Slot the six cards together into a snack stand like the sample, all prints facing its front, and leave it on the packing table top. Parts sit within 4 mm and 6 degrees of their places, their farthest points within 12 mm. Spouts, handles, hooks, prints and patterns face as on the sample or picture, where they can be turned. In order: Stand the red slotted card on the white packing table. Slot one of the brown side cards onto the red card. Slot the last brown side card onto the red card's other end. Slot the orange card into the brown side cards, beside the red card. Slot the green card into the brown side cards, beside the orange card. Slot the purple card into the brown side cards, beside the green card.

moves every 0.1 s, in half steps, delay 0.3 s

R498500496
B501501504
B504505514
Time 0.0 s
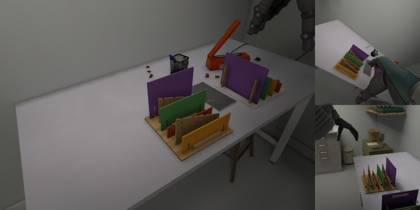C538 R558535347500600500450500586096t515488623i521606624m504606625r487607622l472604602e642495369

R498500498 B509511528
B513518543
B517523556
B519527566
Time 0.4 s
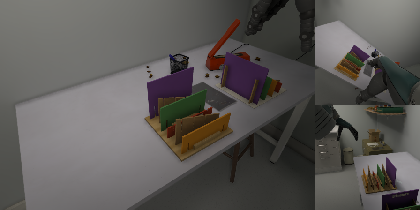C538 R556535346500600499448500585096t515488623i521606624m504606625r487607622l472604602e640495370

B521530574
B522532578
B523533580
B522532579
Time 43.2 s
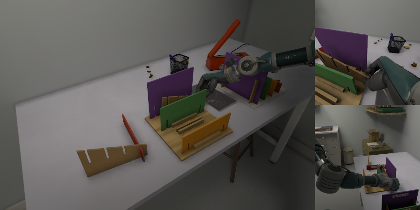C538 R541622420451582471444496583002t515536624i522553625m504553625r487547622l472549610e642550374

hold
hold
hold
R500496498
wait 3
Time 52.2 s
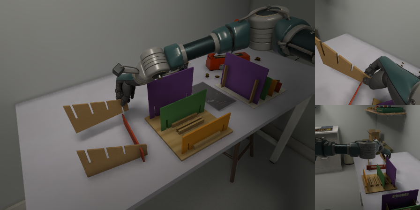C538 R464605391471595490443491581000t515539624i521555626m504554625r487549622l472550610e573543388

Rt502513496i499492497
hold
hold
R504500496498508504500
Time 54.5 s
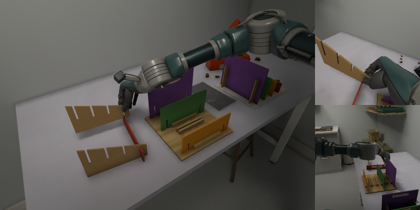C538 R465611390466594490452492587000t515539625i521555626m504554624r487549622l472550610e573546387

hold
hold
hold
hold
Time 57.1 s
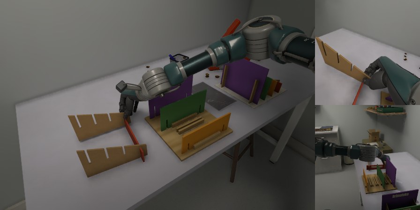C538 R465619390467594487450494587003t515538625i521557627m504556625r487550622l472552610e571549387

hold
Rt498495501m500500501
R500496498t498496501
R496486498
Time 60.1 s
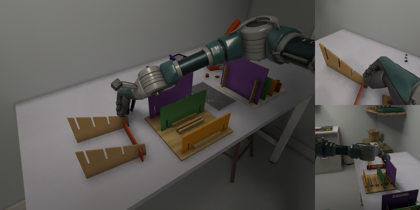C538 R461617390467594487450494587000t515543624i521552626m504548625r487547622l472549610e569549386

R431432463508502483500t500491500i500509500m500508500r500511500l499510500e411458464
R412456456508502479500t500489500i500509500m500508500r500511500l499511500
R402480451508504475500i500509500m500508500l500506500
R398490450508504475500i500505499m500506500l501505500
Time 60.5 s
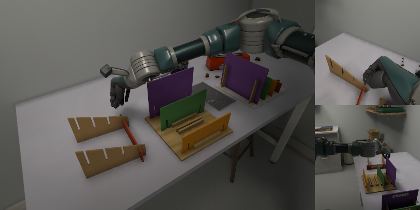C538 R457604388471595489451495587000t515542624i521552626m504551625r487552622l472553610e564543385

R404496451510504477500m500504500
R418498456510504481500
R439498466507502485500
R462498478505502490500
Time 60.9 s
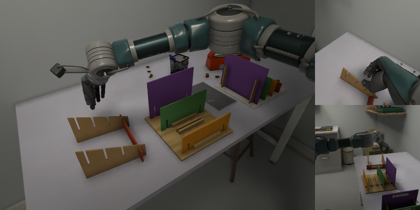C538 R440598381485599494452498588013t515532624i521561626m504560625r487563622l471562610e539538371

R481500488503502494500
hold
R500498498
hold
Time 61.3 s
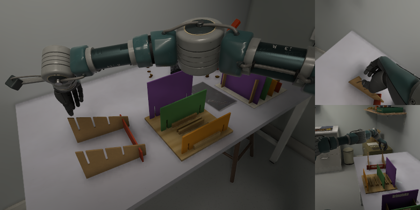C538 R424598373499600499453500588016t515531624i521562625m504562625r487563622l472565610e521540350

hold
hold
hold
hold
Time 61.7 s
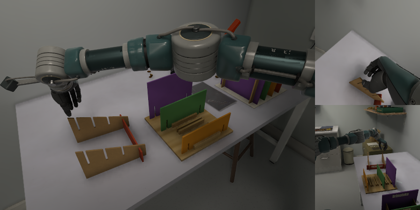C538 R423598373500600500454500589016t515531624i521562625m504562625r487563622l472565610e519541347

R504498496
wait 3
R502524496
R504548496502500502500
R504554496
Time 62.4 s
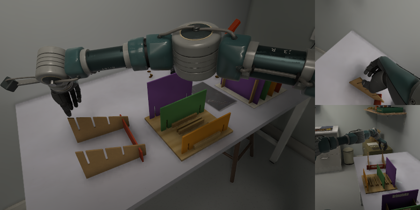C538 R424598372500600500454500589016t515531624i521562625m504562625r487563622l472565610e519541347

R504536498
R502522496502498502500
R502516496
hold
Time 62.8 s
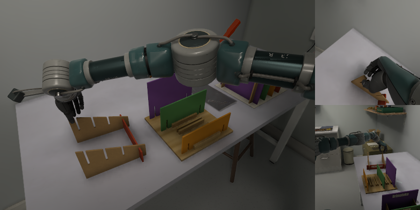C538 R424606372499600500454499589016t515531624i521562625m504562625r487563622l472565610e520545348

hold
hold
Rt500504500i500495500m500495500r500494500l500494500
hold
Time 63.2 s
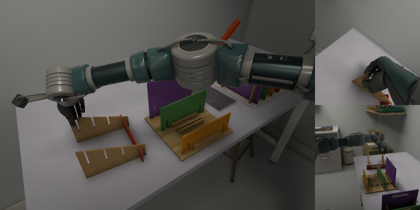C538 R424609372498600501453498588016t515531624i521562625m504562625r487563622l472565610e520547348

Rt500504500i500495500m500495500r500494500l500494500
Rt500504500i500495500m500495500r500494500l500494499
Ri500495500m500495500r500494500l500494500
Rt500504500i500494500m500495500r500495499
Rt500501500i500499500m500500499r501495499l501496500
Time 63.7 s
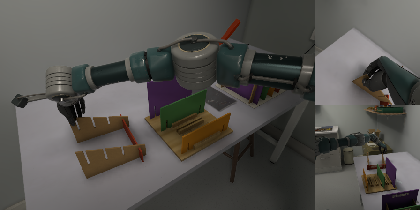C538 R424609372498600501453498588008t515535624i521558625m504558625r487558622l472559610e520547348

Rt500505498i500498498m500500499r501497500
Rt501506497r501499500
Rt500508498i499496499m500498500r500499500l500498500
Rt500506499i499495499
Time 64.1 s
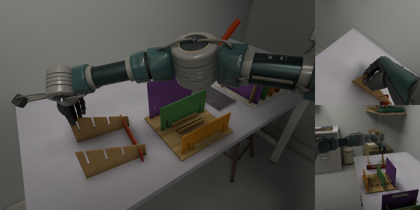C538 R424609372498600501453498588003t515536625i521554626m504554625r487552622l472552609e520546348

hold
hold
R505500492500498500500t500506498
R507500489500494500500
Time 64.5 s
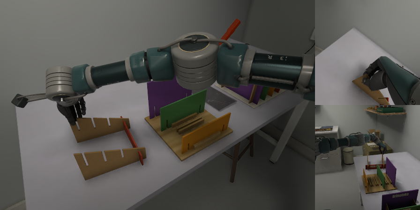C538 R424609372498600501453498588001t515537624i521554626m504553625r487551622l472550609e520547348

R507498485500490500500
R507498485500490500500
R507498485500492500500
R507498489500494500500
hold
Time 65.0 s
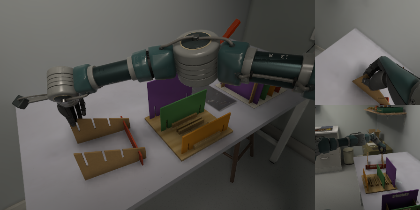C538 R424609371498600501451499587001t515537624i521554626m504553625r487551622l473550609e521546350

hold
hold
Rt500503499i500498499
Rt500501500i500499500m500499500r500501500
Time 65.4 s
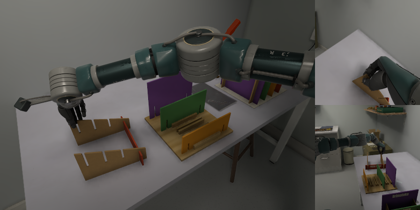C538 R425609369498600501446499584001t515537624i521554626m504553625r487551622l473550609e523545352

Rt500499500i500501500m500501500l500501500
Rt500498500i500502500m500502500r500502500l500502500
Rt500498500i500503500m500503500r500503500l500503500
Rt500497500i500503500m500504500r500503500l500504500
Rt500495500i500507500m500508500r500508499l500507500
Rt500497500i500505500r500508499l500510500
Rr500508500
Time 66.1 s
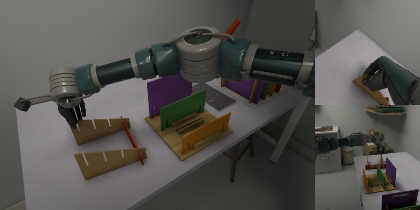C538 R425609369498600500446499584005t515535625i521556626m504554625r487552622l473551609e523545352

Rr500504500l500507500
hold
hold
R502486498
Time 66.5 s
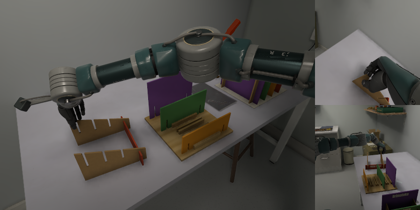C538 R425609369498600500446499584016t515531625i521562626m504562625r487561621l473561609e523545352

R502472496
R503448494
R507436489
R514444475500502500500
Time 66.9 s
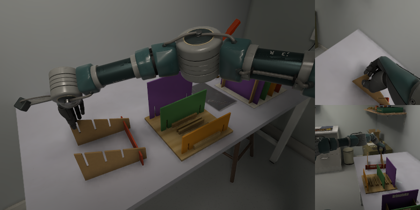C538 R425608369499600500446499584016t515531625i521562626m504563625r487563621l472565609e523545352

R524464458500504500500
R534482435500506500500
R546492418500506500500
R553498405500508500500
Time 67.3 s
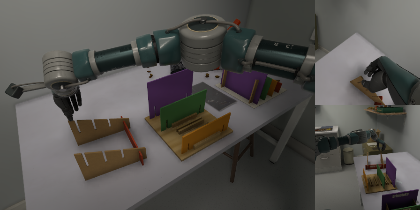C538 R426598367498600501446499584016t515531625i521562626m504563625r487563621l472565609e524539355

R553498403498508498500
R548502412498508498500
R539504425498508498500
R529512446
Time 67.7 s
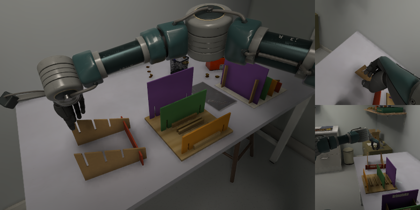C538 R435595352498600501450498587016t515531625i521562626m504563625r487563621l472565609e527534358

R517514465
R510512483
hold
hold
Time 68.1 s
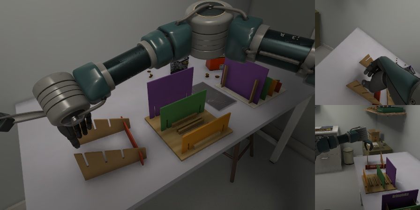C538 R442596338499600500455499589016t515531625i521562626m504563625r487563621l472565609e526533357

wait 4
R500500498
hold
R500500498
hold
hold
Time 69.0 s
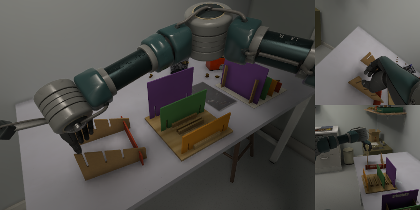C538 R444598335499600500455500589016t515531625i521562626m504563625r487563621l472565609e526534356

R500508498500502500500
R500520496
R500536496
R502544498
R502540498
R500532498500500500500
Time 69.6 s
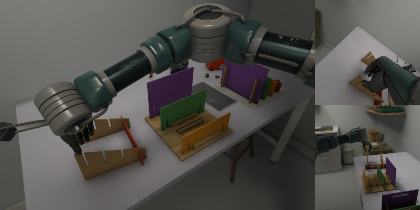C538 R443599335499600500455500589016t515531625i521562626m504563625r487563621l472565609e525535356

R500522496
R500516496
R503508492
R505502488
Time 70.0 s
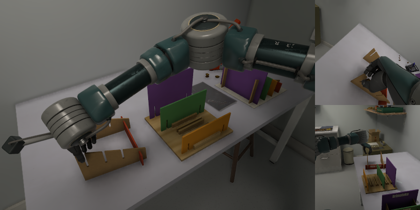C538 R443607335499600499455500589016t515531625i521562626m504563625r487563621l472565609e525539355

R507498487
R507498487
R505498488
R505500490
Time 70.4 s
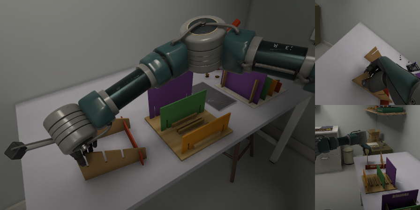C538 R444611334499600499456500590016t515531625i521562626m504563625r487563621l472565609e524540355

hold
R503500494
hold
hold
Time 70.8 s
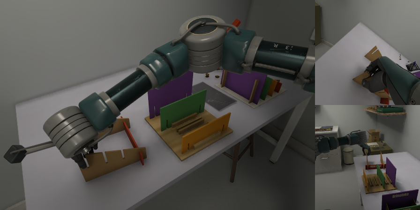C538 R445610332499600499456500590016t515531625i521562626m504563625r487563621l472565609e524540355

R500498500
R500498504
hold
hold
hold
